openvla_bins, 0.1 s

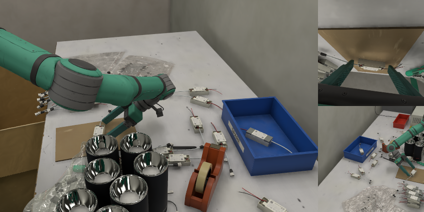R -199 88 1115, -77 56 31, 6 55 -83, 109. Camera 1486, 0 -83 -56

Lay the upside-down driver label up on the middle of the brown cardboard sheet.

131 118 121 129 133 120 216
